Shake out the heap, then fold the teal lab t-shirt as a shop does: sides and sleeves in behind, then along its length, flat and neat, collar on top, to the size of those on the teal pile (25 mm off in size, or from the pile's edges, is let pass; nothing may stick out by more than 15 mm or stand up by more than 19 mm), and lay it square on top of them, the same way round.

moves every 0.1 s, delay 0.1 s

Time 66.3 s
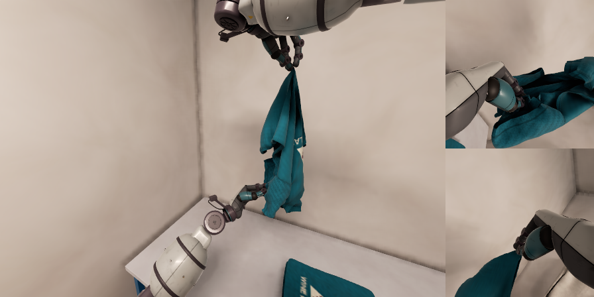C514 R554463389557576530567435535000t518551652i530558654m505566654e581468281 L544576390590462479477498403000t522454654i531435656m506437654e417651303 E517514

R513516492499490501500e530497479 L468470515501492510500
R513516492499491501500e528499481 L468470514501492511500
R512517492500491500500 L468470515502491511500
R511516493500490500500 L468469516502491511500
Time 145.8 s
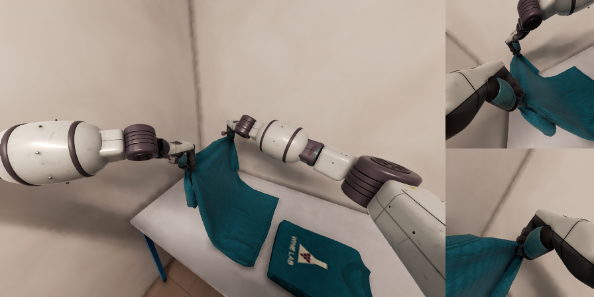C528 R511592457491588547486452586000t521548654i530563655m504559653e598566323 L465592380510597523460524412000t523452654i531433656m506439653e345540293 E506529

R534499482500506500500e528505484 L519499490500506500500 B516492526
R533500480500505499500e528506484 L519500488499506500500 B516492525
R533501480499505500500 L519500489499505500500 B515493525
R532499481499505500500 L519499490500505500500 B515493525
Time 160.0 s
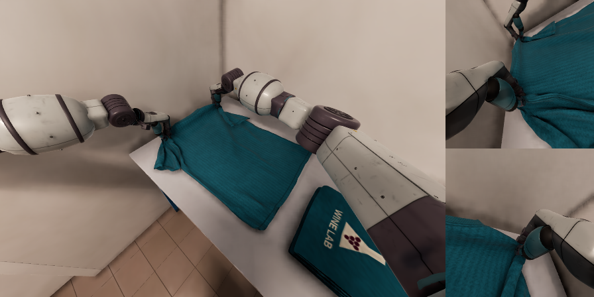C548 R488627452493599513454485587000t520549654i530563655m504559653e569570329 L429626385502600504460505409000t523452654i531433656m506439653e342547275 E500549

R499508500 L500510502e502500504
R498511499 L500512503e503502505
R498510500 L500513502
R498506500
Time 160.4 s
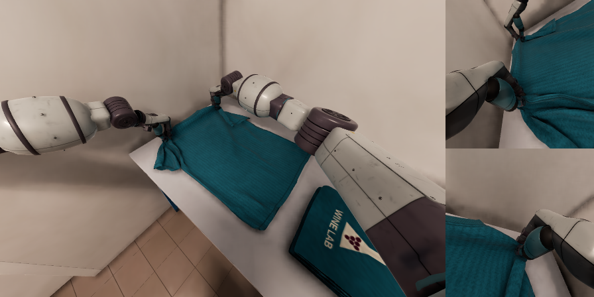C548 R487630452493599513454485587000t520549654i530563655m504559653e569572329 L428630386502600504460505408000t523452654i531433656m506439653e343546277 E500549

L500504499
hold
hold
L500501500
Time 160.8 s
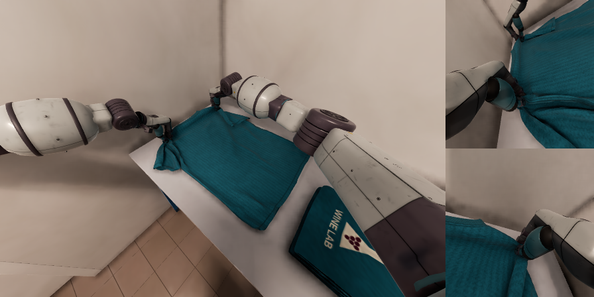C548 R486631452493599513454485587000t520549654i530563655m504559653e568572329 L429631386502600504460505408000t523452654i531433656m506439653e343547277 E500549

hold
L500501500
Rt505535484i498476489m503491495 Lt503465484i497527488m501508495
Rt503520491i499492496m502501498 Lt501480491i498513494m500498498
Rt501496498i500511500m501517501 Lt499504498i499493498m500486500
Rt501482500i499522500m501523501 Lt499518500i499483499m500479501
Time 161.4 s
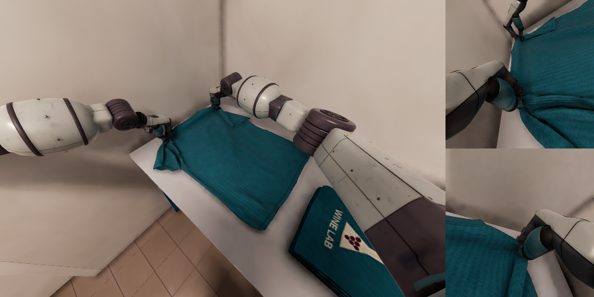C548 R487631452493599513454485587000t521549653i530564655m505561653e568572329 L429631386502600504460504408000t522451653i531432656m506436653e343547277 E500549

Rt501478501i500522499m501520501 Lt499521500i499480500m500482501
Rm501514500 L500500500i500485500m500486501
Rt500494500i500505500m500506500 Lt500506500i500495499m500494500
Lt500500501
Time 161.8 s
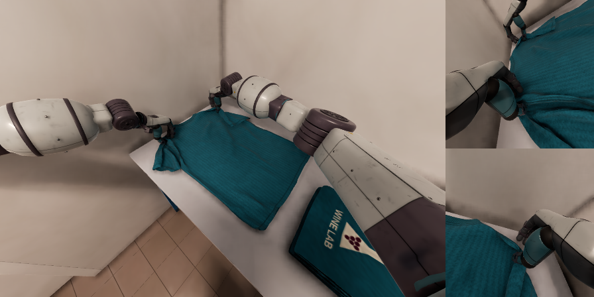C548 R487631452493599513454485587036t521529653i530587654m506585654e568572328 L429631385501600504460504408037t521471653i530413655m506414654e343547277 E500549

Rt500501500 Li500501500m500501500
Ri500499500 Lt500499500
hold
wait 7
R500495500 L500497500
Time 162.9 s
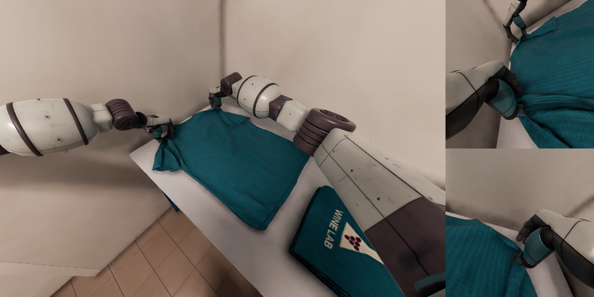C548 R487631452493599513454485587036t521530653i530586655m505586654e568572328 L429631386501600504460504408035t521470653i530414655m506415654e343547277 E500549

R500490500 L500493500
R500482500 L501487501
R501479499 L501483500
R505476497499501500500 L501480500
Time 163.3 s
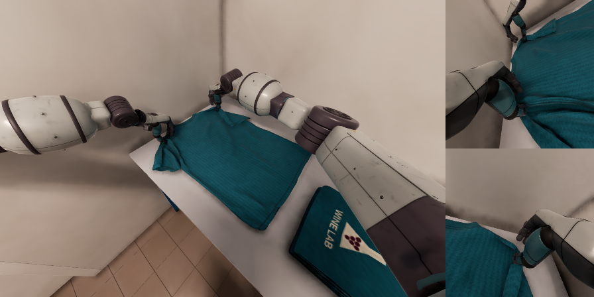C548 R487626452493599513454485587036t521530653i530586655m505586654e569571329 L429628386502600504460504408035t521470653i530414655m506415654e343546277 E500549

R509477494499502500500 L501480500
R514478491500503500500 L502480496
R517480488500504501500 L502481491
R519482487500505501500 L503483488499500501500e496490494
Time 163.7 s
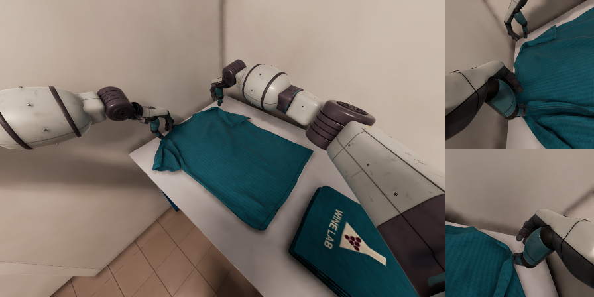C548 R491617449494599513457485589036t521530653i530586655m505586654e576567329 L429620384502600504460504408035t521470653i530414655m506415654e342544276 E500549

R519481487500505500500 L503483487
R519482487499505500500 L504483487498500500500
R519482488499505500500e522496494 L503484486498500500500
R518481488499505500500e521496494 L503484487
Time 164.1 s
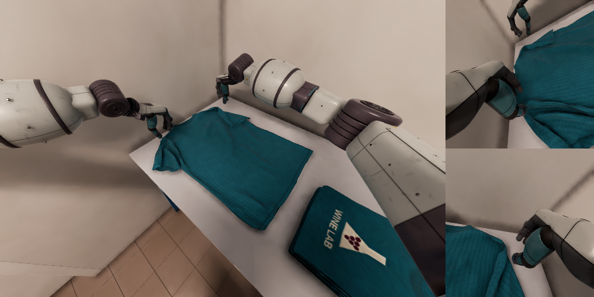C548 R499609444494599514463485592036t521530653i530586655m505586654e587564326 L431613379501600503460503408035t521470653i530414655m506415654e340541273 E500549

R518481488499504500500 L503484487499500501500
R517482488500504500500 L503485487
R516484490500504500500 L503485489498501500500
R512489492499503500500 L502489492
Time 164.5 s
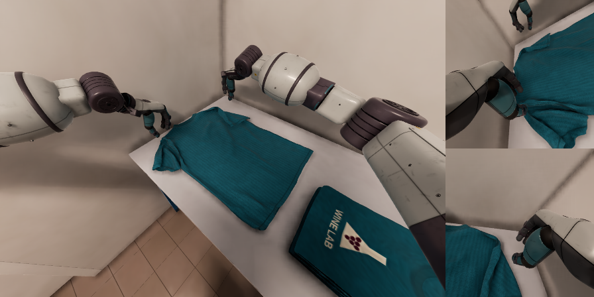C548 R506601439495599515469484594036t521530653i530586655m505586654e596562323 L432606374500600502460502408035t521470653i530414655m506415654e339539270 E500549

R509492495499502499500 L501492495499500500500
R504496497
L500499499
R500500500500500500500
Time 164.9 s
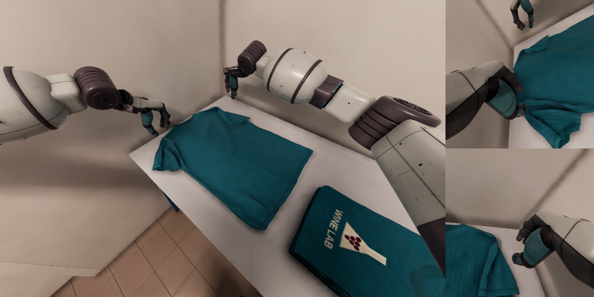C548 R509598437496599514472485595036t521530653i530586655m505586654e600560322 L432603371500600500460500408035t521470653i530414655m506415654e338538269 E500549

hold
B500500499
B497501492
B493501478
B488503460
B485504446
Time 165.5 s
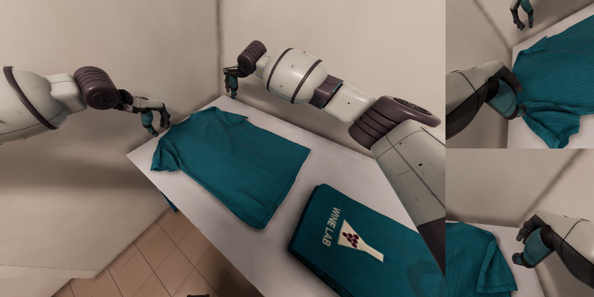C548 R509598437496599514472486595036t521530653i530586655m505586654e600560322 L432603371501600500460500408035t521470653i530414655m506415654e339538268 E500549

B481505435
B479505429
B478505426
B480506428
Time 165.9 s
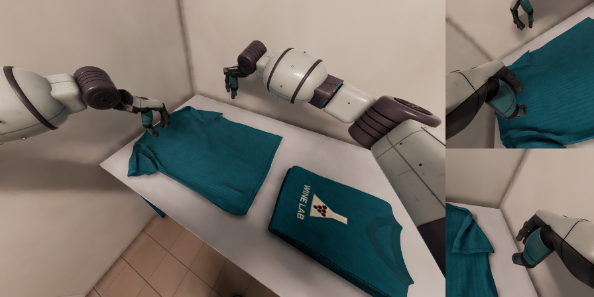C548 R509598437496599514472485595036t521530653i530586655m505586654e600560322 L432603371500600500460500409035t521470653i530414655m506415654e338538269 E500549

B481505435
B484504445
B488503458
B493502474
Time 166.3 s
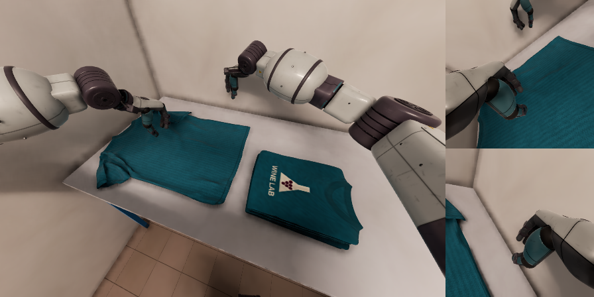C548 R509598437495599514472485595036t521530653i530586655m505586654e600561322 L432603371500600500460500408035t521470653i530414655m506415654e338538269 E500549

hold
hold
hold
hold
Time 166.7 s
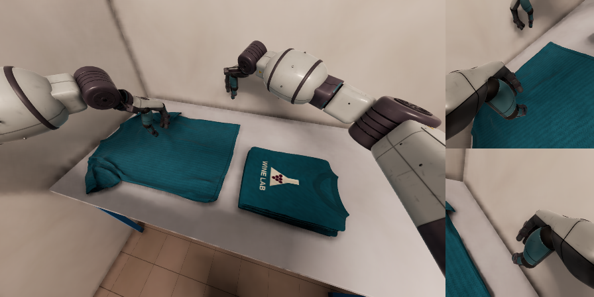C548 R509598437495599514472485595036t521530653i530586655m505586654e600561322 L432603371500600500460500408035t521470653i530414655m506415654e338538269 E500549

hold
hold
R500500500 E509495
E525484
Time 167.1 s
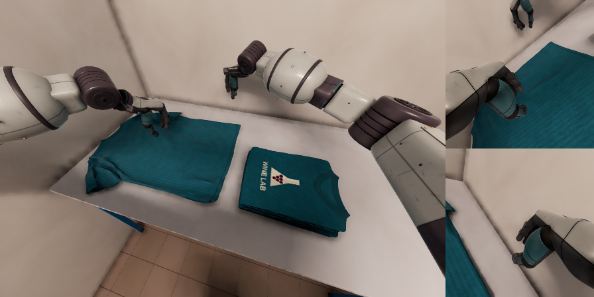C548 R509598437495599514472485595036t521530653i530586655m505586654e600560322 L432603371500600500460500408035t521470653i530414655m506415654e338538269 E500549

E537475
E534477
hold
hold
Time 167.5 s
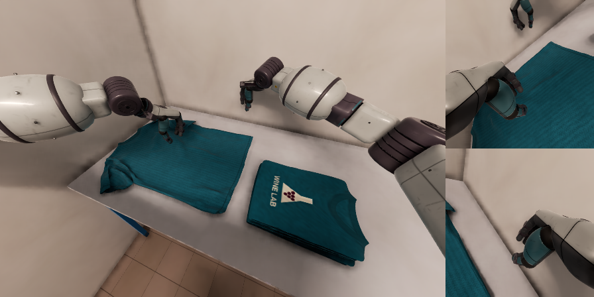C544 R532600434497599514483485597036t521530653i530586655m505586654e610562309 L449605377500600500450500414035t521470653i530414655m506415654e343539286 E507544

hold
hold
hold
hold
R500502497500501500500i500501500 L499501505500499500500
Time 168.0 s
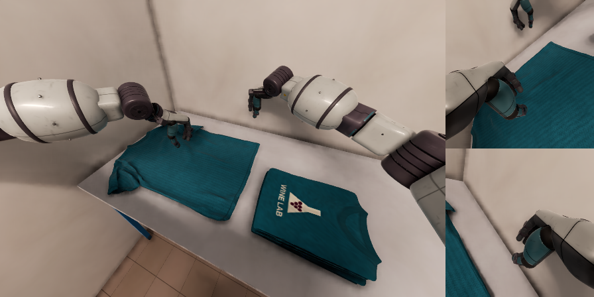C543 R539600432498599515486485598036t521530653i530586655m505586654e612562305 L454605379500600500447500415035t521470653i530414655m506415654e345540291 E509543

R501505494499503500500t500498500i500502500m500502500 L497503512500497500500t500499500
R501508491498505500500 L495506519500495500500t501494499i500504499m500501500
R502510489498507500500 L494507525500494500500t500499500i500501500
R502513486498508500500 L493508529500493500500t500497500i500502500
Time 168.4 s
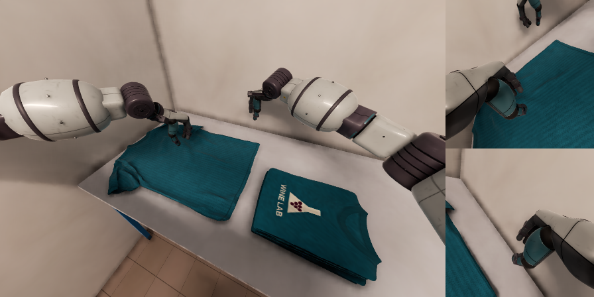C543 R540602429498599513491487599039t521528653i530588655m505588654e613563304 L452607384500600500451500413031t522467653i530416654m506415654e347540293 E509543

R502514484497508500500 L493508532500492500500t500491498i500505499m500503499
R502514484497508500500 L492509533501492501500t500501500i500499500m500499500e512501515
R502513484497509500500 L492509533501492501500t500496499i500503499m500502500e512499515
R502514484497509500500 L491509533501492500500t500505501i500498501m500500501
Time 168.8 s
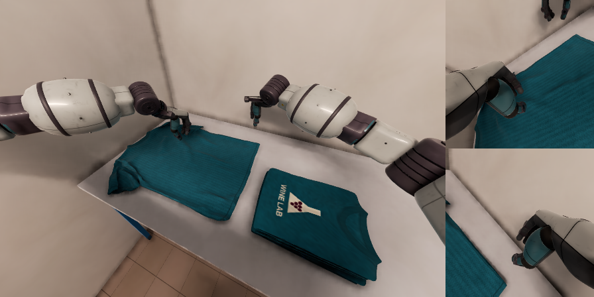C543 R541608423499599510503490599040t521528653i530588655m505588654e615565302 L449610397500600500460500408026t522464652i530418654m506416654e351541298 E509543

R503514484497509500500 L492510533500492500500t500503501
R502513484497508500500 L492509534501491500500
R502514484496508500500 L492509534501491501500
R502514484496509500500 L491510533501492501500e516502516
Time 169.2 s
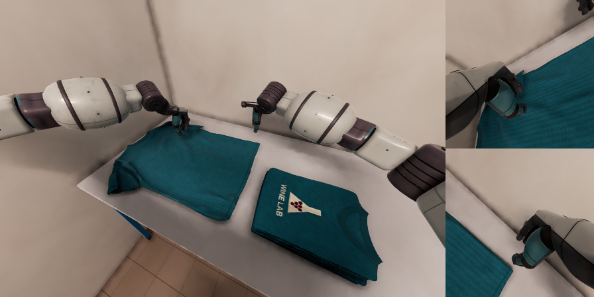C543 R542613416500600506515494599040t521528653i530588655m505588654e617568300 L446613411501600500472500404030t521467653i530417655m506417654e356542304 E509543

R502514484497509500500 L492509533501492500500
R502513485497508500500 L493508530501493500500
R502512487497507500500 L493508527500493501500
R502508490498505500500 L495506521500495501500
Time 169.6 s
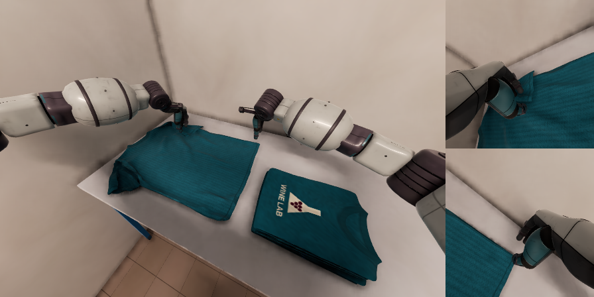C543 R543619409500600502528498596040t521528653i530588655m505588654e617571299 L442617424500600499482500402030t521467653i530417655m506417655e363544311 E509543

R501506492499504500500 L496505515501496500500
R501504496 L498502508
hold
R500500500
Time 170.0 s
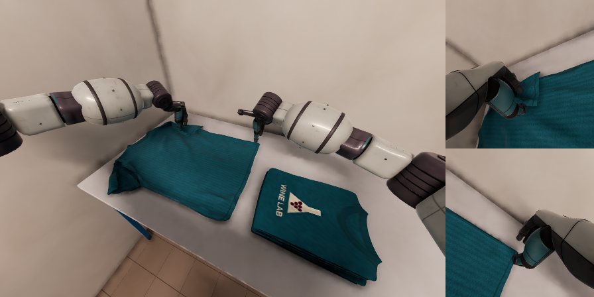C543 R543621407500600501532499595040t521528653i530588655m505588654e618572298 L441619430500600500487500401030t521467653i530417655m506417655e367546314 E509543

hold
Rt500503500i500498500m500499500
R500501500t500506500i500494500m500496500 L500501500500501500500
R500502500499501500500 L499502500500502500500
R500503501m500496501 L499503501500504500500
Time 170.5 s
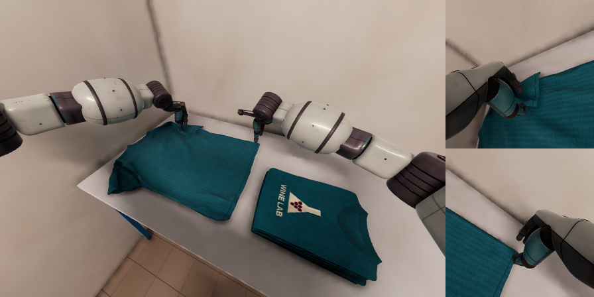C543 R543621407500600501532500595036t521530653i530586655m505587654e617572298 L441619430500600500487500401030t521467653i530417655m506417655e367546314 E509543

R500504502500502500500t500503499i500498499m501500500 L499504501500506500500
R501505502500502500500t501506499i500496499m500498500 L500505501500507500500
R501505501500503500500t500499500i500501500 L500505501500507500500
R500505501 L500505501500507500500e501499501
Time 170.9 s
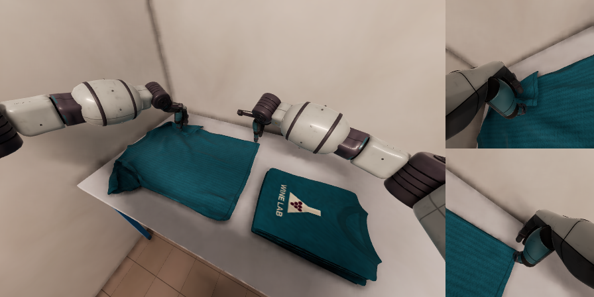C543 R543623407500600500534500594026t522536653i530581654m506584654e617573299 L441620430500600500479500402030t521467653i530417655m506417655e367547314 E509543

R500505501500502500500 L499505501500508500500
R500505502500503500500t500499500 L500505501500508500500
R500505502500503499500 L499506501500507500500
R500505502500502499500 L500506501500507500500
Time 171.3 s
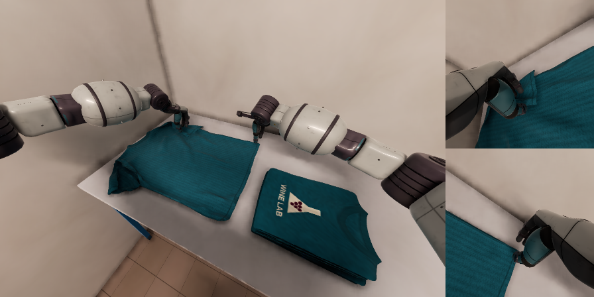C543 R544625408499600500538501593029t521534653i530582655m505582654e615574299 L441622430500600500469500405030t521467653i530417655m506417654e367547314 E509543

R501505502500502500500 L499505501500508500500
R501506501500502500500 L500505501500508500500
R501506501 L500504501500507499500
R500506501500501500500 L500505501500507499500
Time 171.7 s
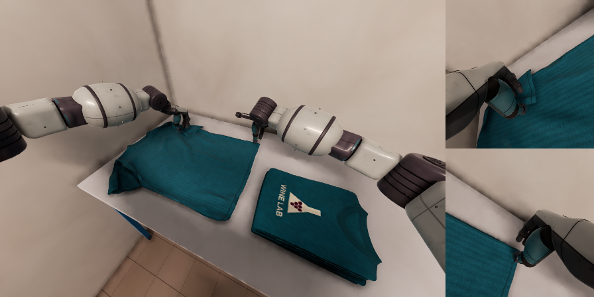C543 R544627408500600500541500591028t521534653i530583655m505582654e614575300 L440625431499600500458500409030t521467653i530417655m506417655e367549314 E509543

R500507500 L499505501500508500500
R500508500 L499506501500508500500
R500507500 L500506501500507500500
R500506500 L500511500500504500500e502503501
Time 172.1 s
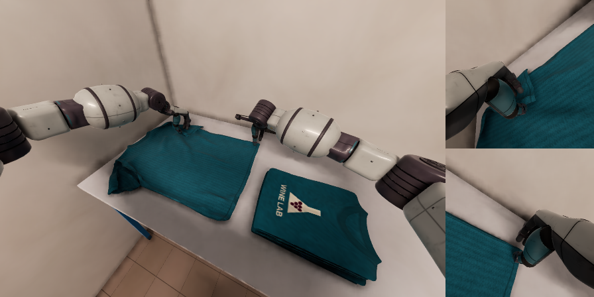C543 R544630409500600499542500591028t521534653i530583655m505582654e614576300 L440627431500600500449500414030t521467653i530417655m506417655e368551314 E509543

R500506500 L500514500e503503502
R500505500 L500514500
R500504500 L500511500
hold
